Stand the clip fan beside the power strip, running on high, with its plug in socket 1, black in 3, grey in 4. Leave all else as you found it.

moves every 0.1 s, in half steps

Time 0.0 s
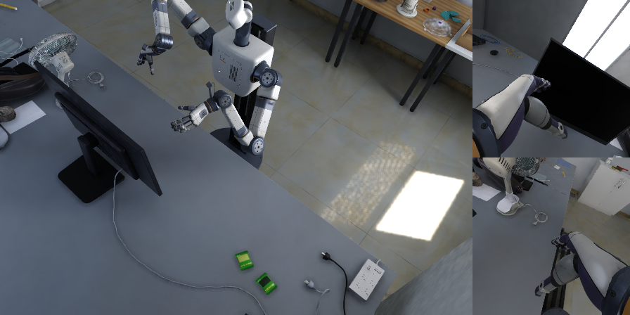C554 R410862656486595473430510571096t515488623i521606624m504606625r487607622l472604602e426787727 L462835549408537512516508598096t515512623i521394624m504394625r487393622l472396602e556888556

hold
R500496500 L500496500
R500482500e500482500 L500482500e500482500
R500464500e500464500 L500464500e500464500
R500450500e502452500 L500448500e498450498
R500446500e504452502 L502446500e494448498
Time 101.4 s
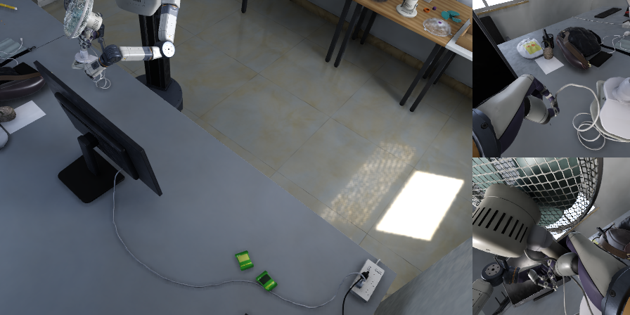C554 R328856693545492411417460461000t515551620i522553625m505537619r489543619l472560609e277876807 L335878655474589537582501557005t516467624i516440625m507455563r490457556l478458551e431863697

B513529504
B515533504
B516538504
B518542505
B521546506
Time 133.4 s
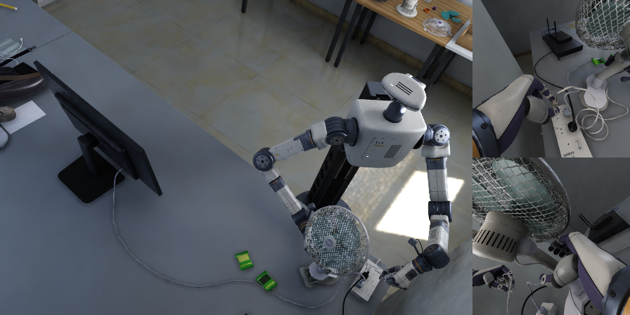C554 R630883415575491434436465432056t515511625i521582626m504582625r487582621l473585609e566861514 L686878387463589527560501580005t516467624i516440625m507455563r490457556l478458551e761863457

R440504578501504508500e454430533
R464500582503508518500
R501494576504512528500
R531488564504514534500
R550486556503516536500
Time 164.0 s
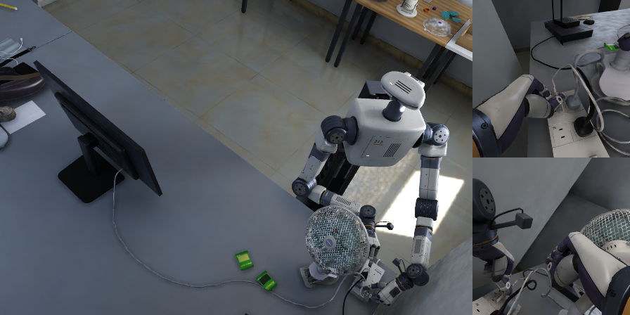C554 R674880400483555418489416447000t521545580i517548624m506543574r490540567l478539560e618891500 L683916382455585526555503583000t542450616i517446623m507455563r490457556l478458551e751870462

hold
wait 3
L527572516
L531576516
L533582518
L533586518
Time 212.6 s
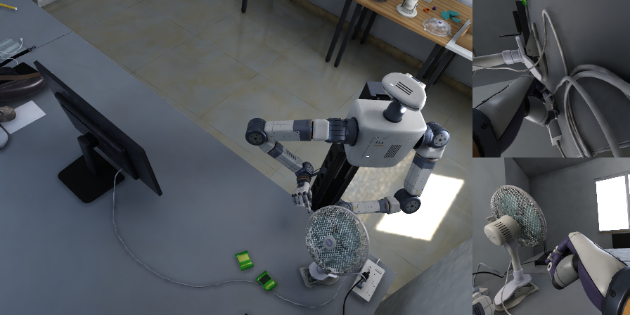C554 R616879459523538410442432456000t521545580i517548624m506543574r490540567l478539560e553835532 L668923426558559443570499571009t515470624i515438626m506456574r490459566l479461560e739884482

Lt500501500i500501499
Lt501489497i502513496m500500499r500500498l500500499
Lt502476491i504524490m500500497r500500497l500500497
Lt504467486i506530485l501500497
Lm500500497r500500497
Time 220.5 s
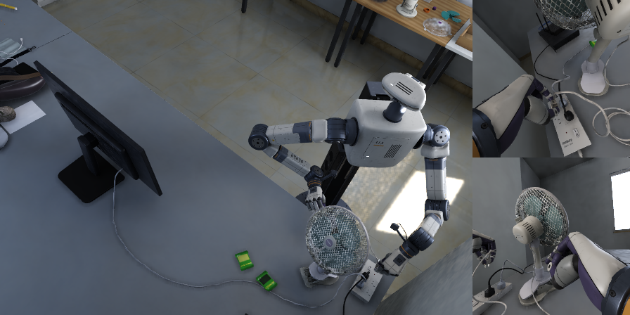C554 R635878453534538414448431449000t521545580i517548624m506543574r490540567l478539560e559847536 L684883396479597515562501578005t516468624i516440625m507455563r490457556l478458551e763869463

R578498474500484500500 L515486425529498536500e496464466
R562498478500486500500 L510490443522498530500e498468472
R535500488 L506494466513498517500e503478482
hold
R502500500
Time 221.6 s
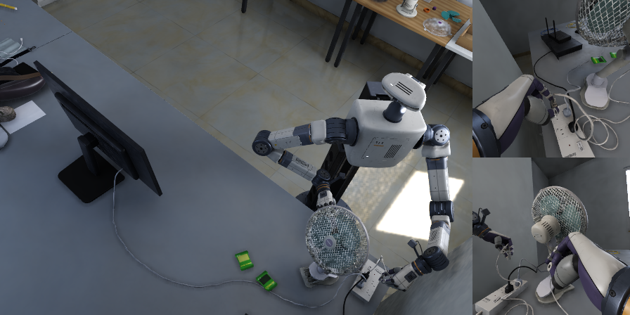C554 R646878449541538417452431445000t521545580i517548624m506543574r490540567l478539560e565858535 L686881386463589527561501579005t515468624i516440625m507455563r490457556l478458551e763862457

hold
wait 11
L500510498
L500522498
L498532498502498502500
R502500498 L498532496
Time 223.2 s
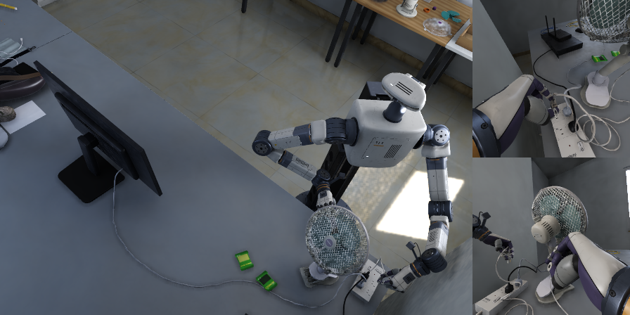C554 R646878449541538417452431445000t521545580i517548624m506543574r490540567l478539560e565858535 L686885386462589527561501579005t515468624i516440625m507455563r490457556l478458551e762864458

R517500485501504508500 L498530496502498502500
R534498470503508518500 L500530498502498502500
R555496454506512528500 L500530498
R568496443506514534500 L500530496500498502500
R575496433505514538500e609600460 L498528496500498502500
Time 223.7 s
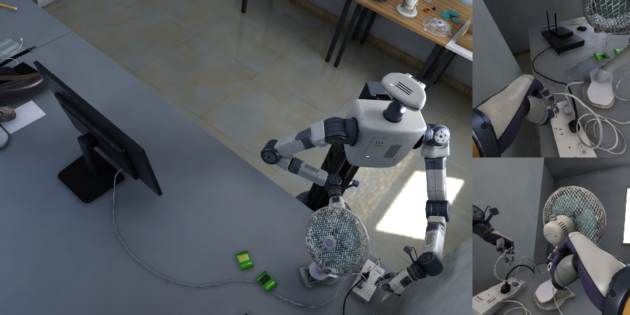C554 R657877439525547415462425447000t521545580i517548624m506543574r490540567l478539560e578873534 L685892385461588527560502580005t515468624i516440625m507455563r490457556l478458551e761866459

R575498431505514540500e612588444 L498530498
R568500425505514538500 L498530498502498502500
R560504418505514536500 L498530498
R549506409506514532500 L498530496
R537508406504512528500 L498530496500498502500
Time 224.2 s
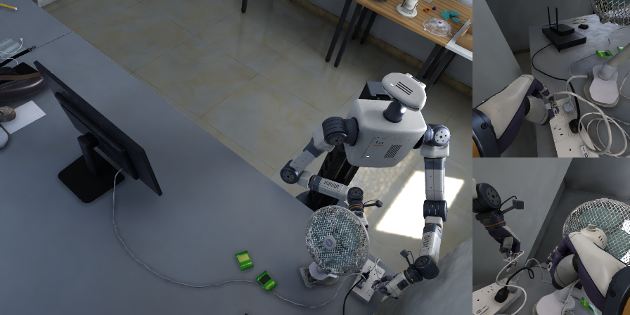C554 R671878419499555416480418447000t521545580i517548624m506543574r490540567l478539560e605890519 L685900384459587528559502581005t515468624i516440625m507455563r490457556l478458551e759868461

R527510402504510524500 L498530498
R519512403503508520500 L498530498502498502500
R514510417503506516500 L498530498502500502500
R509508434501504514500 L498528496
R505504462501502508500 L500518498500498502500
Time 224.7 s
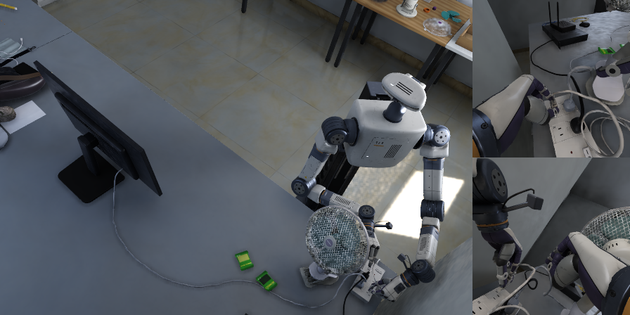C554 R675881399485555418489416446000t521545580i517548624m506543574r490540567l478539560e618892502 L684907383457586528558502581005t515468624i516440625m507455563r490457556l478458551e757869462

hold
hold
L500498500
R500500500
hold
Lt505469486
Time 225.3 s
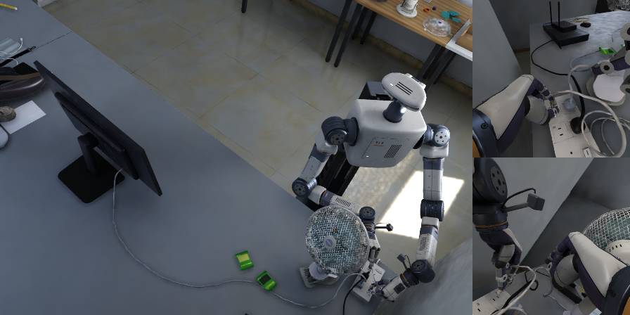C554 R675881398485555418490417446000t521545580i517548624m506543574r490540567l478539560e618892501 L684907383457586528557502582005t515468624i516440625m507455563r490457556l478458551e757870462

hold
hold
hold
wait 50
L500506500502502500500
L500512498504504500500
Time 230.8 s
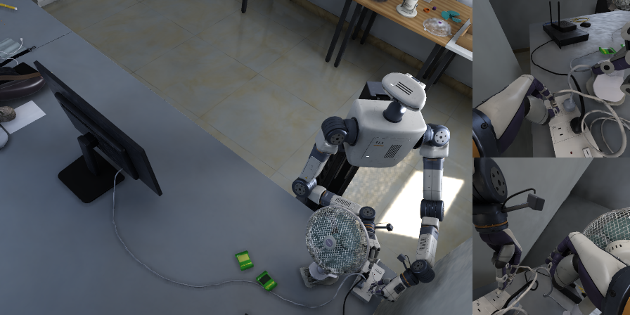C554 R675881398485555418490417446000t521545580i517548624m506543574r490540567l478539560e618892501 L685908384457586528557502582005t516468624i516440625m507455563r490457556l478458551e757869462

L498516498506504500500
L498514498506502500500
L498510500
hold
hold
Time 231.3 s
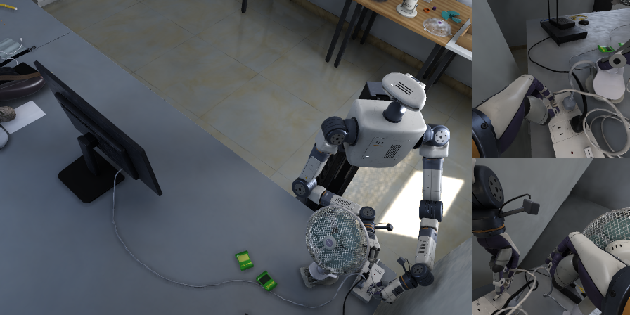C554 R675881398485555418490417446000t521545580i517548624m506543574r490540567l478539560e618892501 L684910383457584532559499581005t516468624i516440625m507455563r490457556l478458551e755868461

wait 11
Lt503470486
hold
hold
hold
hold
hold
hold
hold
hold
hold
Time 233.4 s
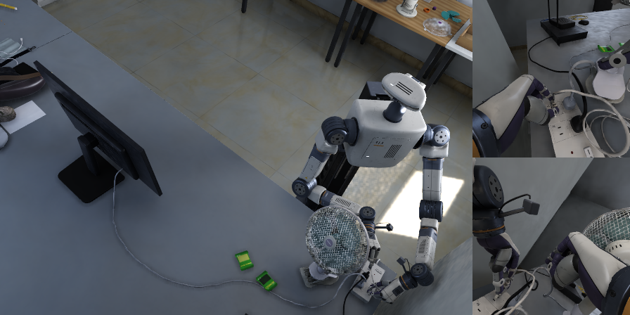C554 R675881398485555418490417446000t521545580i517548624m506543574r490540567l478539560e618892501 L684910383457584532559499581005t515467623i516440625m507455563r490457556l478458551e755868461

L500504498
L500506498
L500508498
L500508498
hold
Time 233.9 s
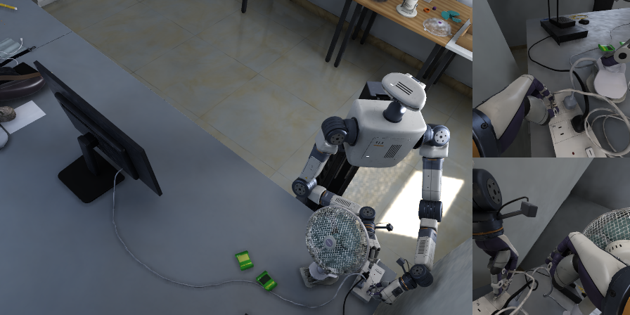C554 R675881398485555418490417446000t521545580i517548624m506543574r490540567l478539560e618892501 L684912383457584532559499581005t515467623i516440625m507455563r490457556l478458551e754868460

hold
L500500500
hold
hold
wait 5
L502504500
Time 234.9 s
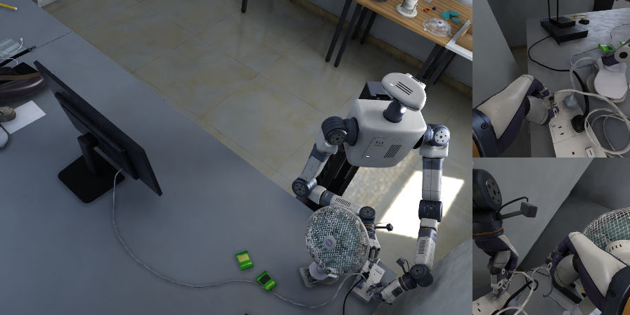C554 R675881398485555418490417446000t521545580i517548624m506543574r490540567l478539560e618892501 L684912383457584532559499581005t515467623i516440625m507455563r490457556l478458551e754868460

L502510500
L502514500
L502520502
L502524502
L502530502
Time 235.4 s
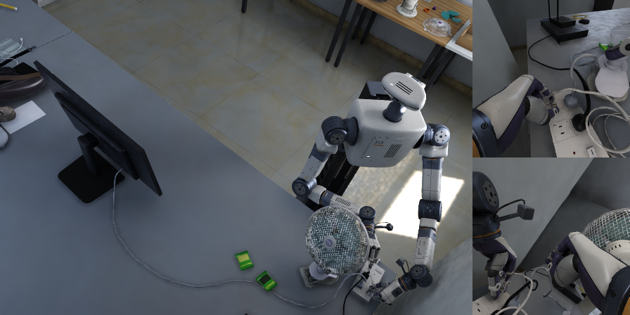C554 R675881399485555418490416446000t521545580i517548624m506543574r490540567l478539560e618892501 L685913383457584532559500581005t516467623i516440625m507455563r490457556l478458551e753869461

L502528502
L502532504
L502534504502502498500
hold
hold
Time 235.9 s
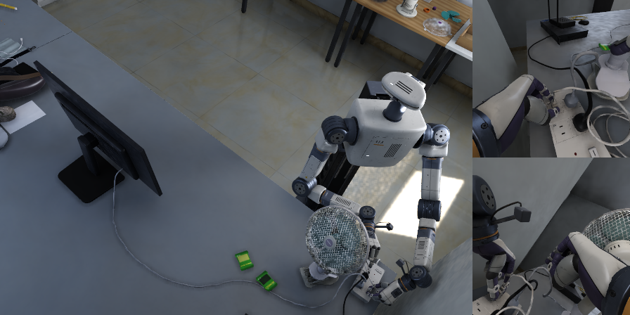C554 R675880399485555418490416446000t521545580i517548624m506543574r490540567l478539560e618891501 L684915383456584531559501581005t517468623i516441625m507455563r490457556l478458551e752868460

hold
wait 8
L503536508
L503540510
L505546510
L503544510
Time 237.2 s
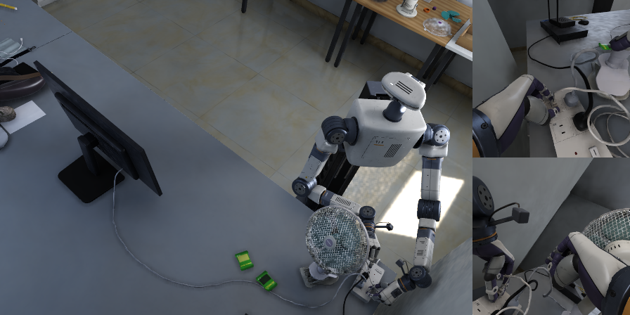C554 R675880399485555418490416446000t521545580i517548624m506543574r490540567l478539560e618892501 L685916383455584531559502581005t517468623i516441625m507455563r490457556l478458551e752869461

L503546510
hold
hold
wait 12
R502504498 L502528506502500496500t500483494i502518493
R504504502502502500500 L502512504502500498500t500498500i500502500
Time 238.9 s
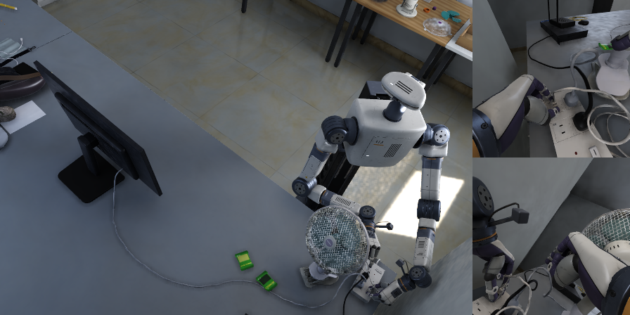C554 R675880400485555418490416446000t521545580i517548624m506543574r490540567l478539560e618892501 L685916383455584531559502580006t517468623i516440625m507455563r490457556l478458551e752869461

R506504504e502500500 L502504502500500500500t500502500i500498500
R505502508502502500500 L502494500t501504500i501496500
R507498511 L498476502498500498500t500509500i500491500m500500502r500501502l500501501
R505498512502502498500 L496454502494500494500t499515501i500483500m500502504r500501504l500501504
R507500513 L496436504493502491500t498511501i499487500m500500506r500502507l500501503
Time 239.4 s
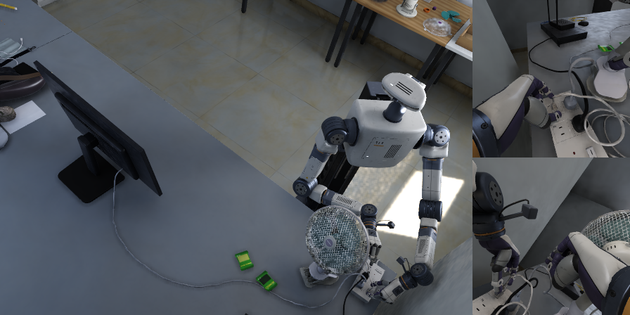C554 R676880402484556419488417445000t521545580i517548624m506543574r490540567l478539560e620892502 L685910383458586529559502580025t517480624i516426625m507456566r490459559l478459553e755869462

R507502513502502498500 L496428504489506491500i499493500m500500506l501501505
R509502515502502500500 L497428508482520495500m500500506r500500502
R511502517504502500500 L501434512474536500500m500501505r500500502l500500503
R511502519504502498500 L503442516470546504500r500500502l500500502
R513502519504502498500 L503446518470550504500r500501503
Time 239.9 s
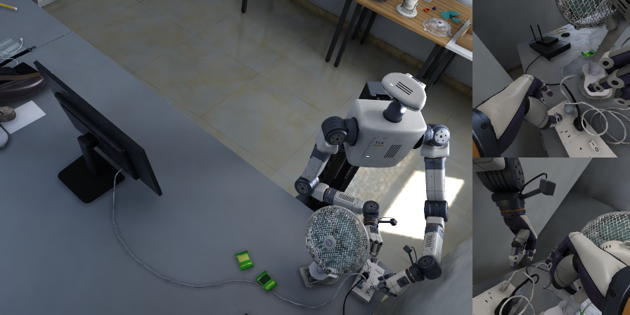C554 R679881406483559421487419443000t521545580i517548624m506543574r490540567l478539560e622893504 L685893385465591521577515562029t515484624i515423625m507456573r490460564l478460558e759866460

R513502519 L503450518470550504500m500500501r500500502l501500501
R511504517502504500500 L503452516470550506500l501500501
R511506517504504498500 L503452516470550506500r500500501
R513508515504504498500 L503452516470550506500l500501501
R515510513504504498500 L505452516470550506500
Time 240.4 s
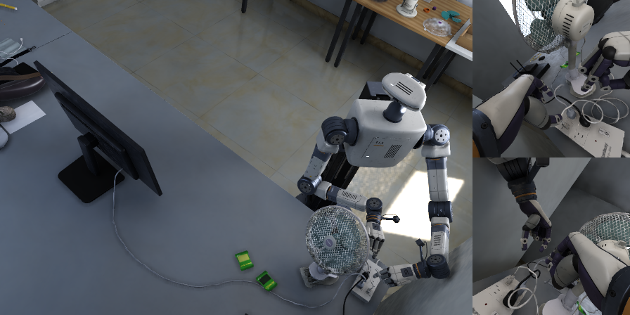C554 R682882410482561423484421441000t521545580i517548624m506543574r490540567l478539560e626894507 L686881389468594510594530518029t515484624i515423625m507456574r490460566l479461559e761862456

R515514509504504500500 L505452518470550506500
R515516509504504498500 L505452518470550504500
R515516509504504498500 L503452518470548504500
R515516509504504498500 L501452518470550504500
R515516509506504498500 L498452522470550506500e499468480
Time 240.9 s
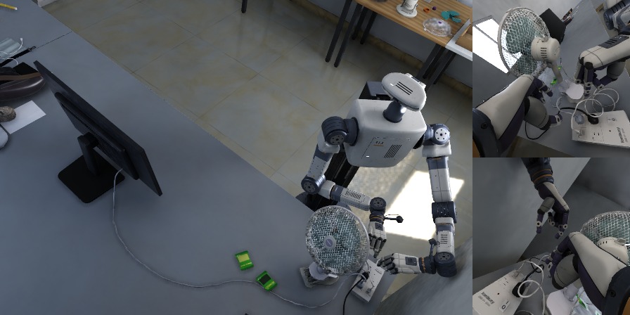C554 R685885412480563425482423439000t521545580i517548624m506543574r490540567l478539560e631894508 L686870393467594499591532475029t515484624i515423625m507456574r490460566l478461560e760856452

R516518507 L496450526468550506500
R516520507504504498500 L494450530468548504500e505466480
R516520505504504498500 L488450533468548504500e510458479
R516518505506504498500 L481448537468548504500e514452477
R516520503506504500500 L477448542468548504500e510452479
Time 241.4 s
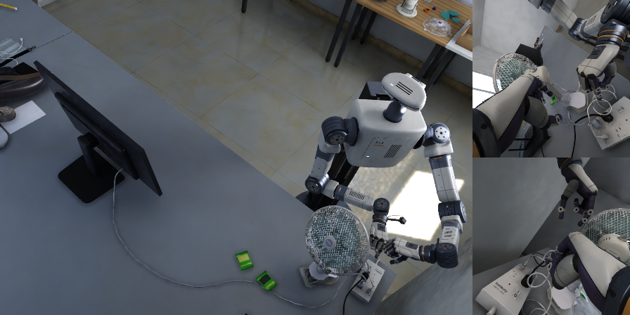C554 R689890414478567429479426436000t521545580i517548624m506543574r490540567l478539560e636894510 L683856401460591487567519428029t515484624i515423625m507456574r490460566l478461560e762846447

R516520505504504500500 L473450546468548504500e505454480
R516520505504504498500 L470448550468548504500e499454482
R516518505504504498500 L466448552468548504500e497450482
R514518503504502498500e511498491 L464446554468548504500e493446481
R512516503504502498500e501498484 L466448552468548504500e493442481
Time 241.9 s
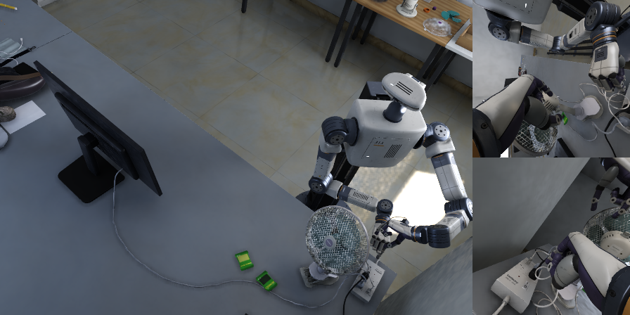C554 R693895415476570432476428435000t521545580i517548624m506543574r490540567l478539560e640894510 L675843413451585480532496405029t515484624i515423625m507456574r490460566l478461560e762834442

R510514501e499498480 L464448552468548506500e489440483
R510512503504502500500e501498482 L462452549468548506500e485438485
R508512503504502500500e501498484 L451468545466548504500e467450486
R508510503e501496484 L437486538468546504500e449468488
R508512503502502498500e503496484 L430506527472542504500e438484492
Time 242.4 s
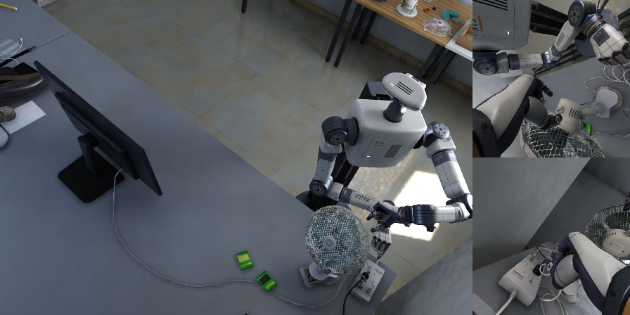C554 R695898416476571434475430433000t521545580i517548624m506543574r490540567l478539560e640893505 L662835424439577479493469405029t515484624i515423625m507456574r490460566l478461560e756821438

R508512501504504498500e503498484 L437516518478532502500
R506508500e503498488 L461514507486518501500
L486506503
hold
hold
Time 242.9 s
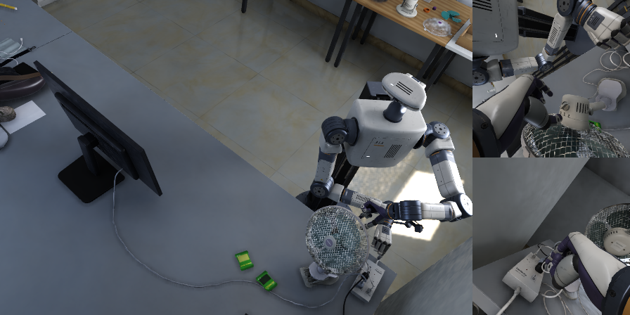C554 R696900416475572436473431433000t521545580i517548624m506543574r490540567l478539560e641893503 L655837426436575480483461409029t515484624i515423625m507456574r490460566l478461560e748820437

hold
hold
hold
hold
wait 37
L485528491t500495500i500505500
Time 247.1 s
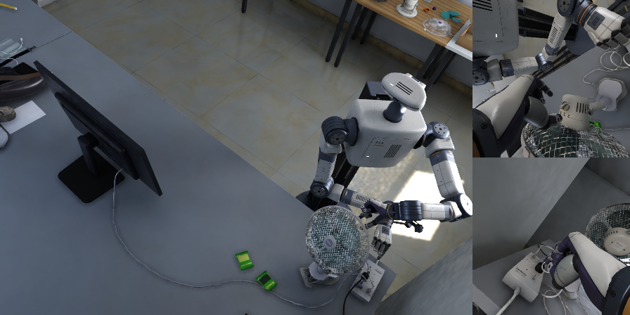C554 R696900416475573436473431433000t521545580i517548624m506543574r490540567l478539560e641893503 L655837426436575480483461409029t515484624i515423625m507456574r490460566l478461560e749820437

L473552482500502500500
L473548484t500495500i500505500
L485524491t500496500i500505500
L496508498t500496500i500505500
Lt500496500i500505500
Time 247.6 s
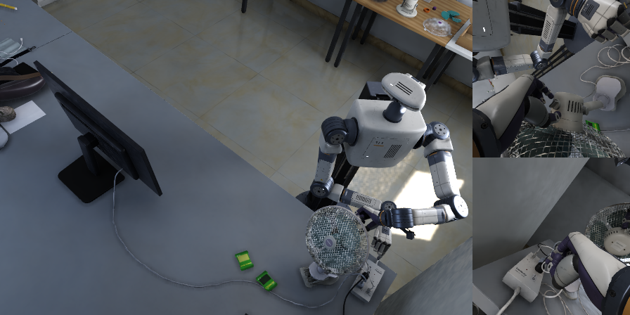C554 R696900416475573436473431433000t521545580i517548624m506543574r490540567l478539560e641893503 L651845423436575481482462409020t516478624i515430625m507456574r490460566l478461560e745824438

Lt499496500i499505500
L500500498t500496500i500505500
Lt499495500i500505500
Lt500495500i501506500
Lt500495500i500501500
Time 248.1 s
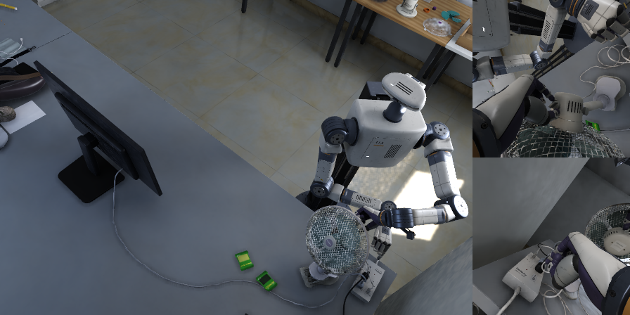C554 R696900416475573436473431433000t521545580i517548624m506543574r490540567l478539560e641893503 L651845423436575481482461409009t515471625i515436626m507456574r490460566l478461560e745824438

Lt500495500
Lt500496499i501507498
Lt501494498i502511497m500500498r500500498l501499498
Lm500500497r500500497
Lt501494498i501510498m500500497l501500497
Lt500495499m500500497r500500497l500500498
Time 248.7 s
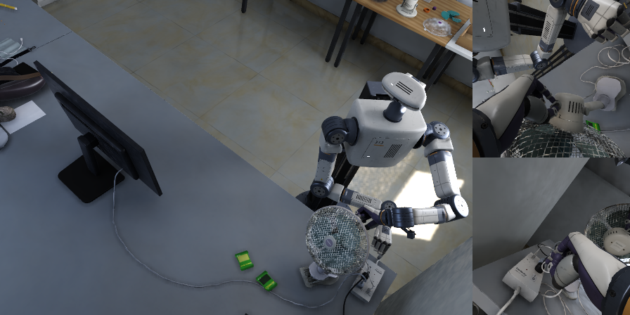C554 R696899417475572436473431433000t521545580i517548624m506543574r490540567l478539560e641893503 L651845423436575481482461410000t516464623i516443625m507456571r490460564l479460557e745824438

Lt500495499i501507498m500500497l500500498
Lt500494498i501508497m500500497r500499498l500499498
Lt501494498i502509497m500500497r500499498l500499498
Lt501493497i502510496m500500497r500499498l500499498
Lt501491497i502511496r500499498l500499498
Li502512495m500500498r500499498
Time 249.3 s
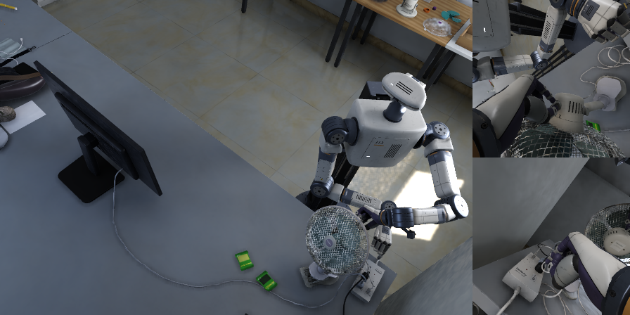C554 R696900416475572436473431433000t521545580i517548624m506543574r490540567l478539560e641893503 L651845424436575481482461409000t515464623i516443625m507456566r490459559l478459553e745824438

Lt501489496i502513495m500499498r500499498l500500498
Lt501488496i502514494m500499498r500499498l500500498
Lr500499498
Lm500500498l500499499
hold
Lr499499499
hold
L496504498504492502500
L498504498510480507500
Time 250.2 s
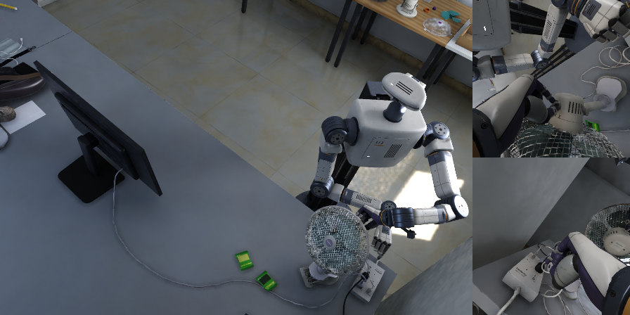C554 R696900416475572436473431433000t521545580i517548624m506543574r490540567l478539560e641893503 L651845423436575480484462409000t515463623i516443625m507455563r489457556l478458551e745824438

L498504498517468511500
L496504498521458514500
L496502500525450516500
L496502500527448518500e545540513
L496504500527448518500
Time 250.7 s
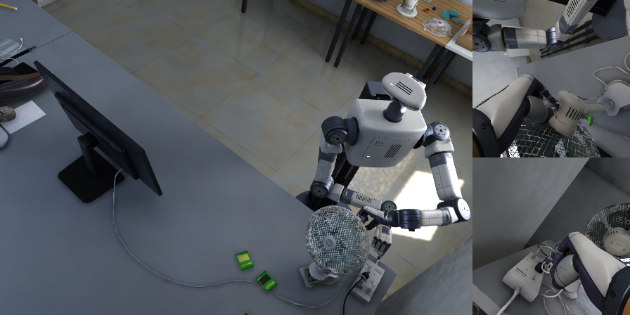C554 R696900416475573436473431433000t521545580i517548624m506543574r490540567l478539560e641893503 L651845424437571470524481405000t514464623i516444625m507455563r489457556l478458551e753833440

L496504500527448518500
L496504500527448518500
L496504498527448518500
L496504498527448516500
L496504500527448516500
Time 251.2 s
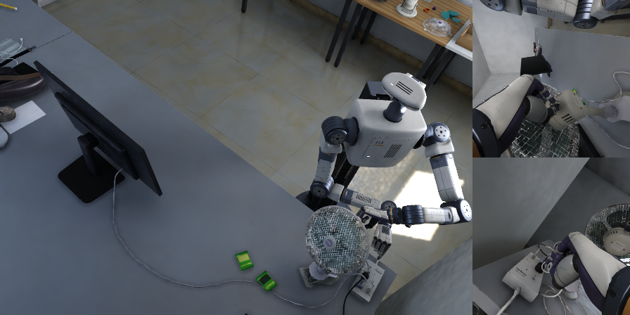C554 R696899416475573436473431433000t521545580i517548624m506543574r490540567l478539560e641893503 L651845424442571459563507423000t514464623i516444624m507455563r489457556l478458551e762841444

L496502498527448516500
L496504498527448518500
L496504498527448518500
L496504498527448516500
L496504498527450516500
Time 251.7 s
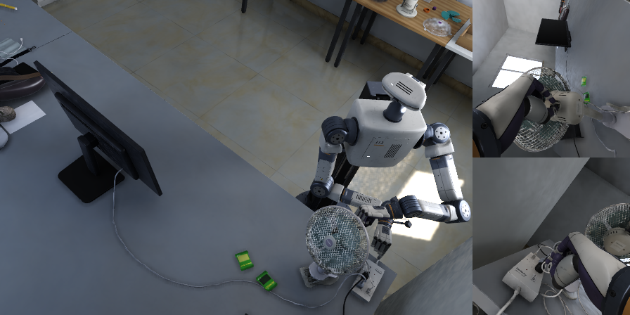C554 R696899416475573436473431433000t521545580i517548624m506543574r490540567l478539560e641893503 L651844424452573452586531461000t515464623i516444624m507455563r489457556l478458551e767848449

L496504498527450516500
L496504498523454516500
L496504498519460511500
L496504498513472509500
hold
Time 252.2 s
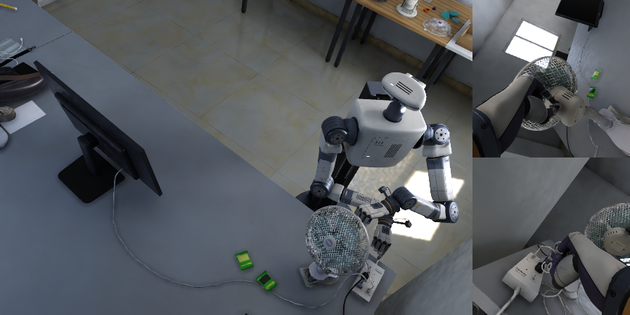C554 R696899416475573436473431433000t521545580i517548624m506543574r490540567l478539560e641893503 L650844424459576449589545495000t513464623i516444624m507455563r489457556l478458551e762859454

hold
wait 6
L500500498500500500500
hold
hold
hold
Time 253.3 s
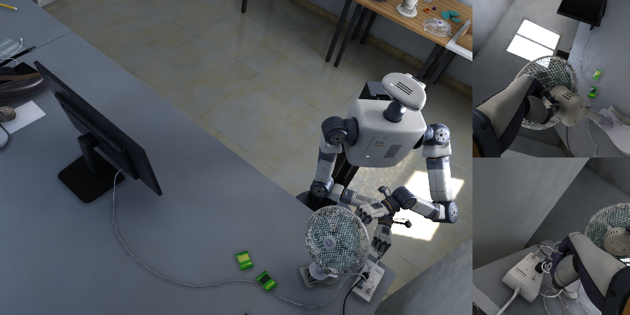C554 R696900416475573436473431433000t521545580i517548624m506543574r490540567l478539560e641893503 L650844424459576449589545495000t514464623i516444624m507455563r489457556l478458551e762859454

R491526489 L498504498
R484552477 L498504498502500498500t503491497i502509497m500500502r500501501l501501501
R476568470 L500502500t502500499i500499499m500501505r501502503l501502505
R478564472 L502498500t501508501i499490501m499501509r501504506
R483552481 L506490504498502498500t500510501i498488501m499501505r500502507l501502507
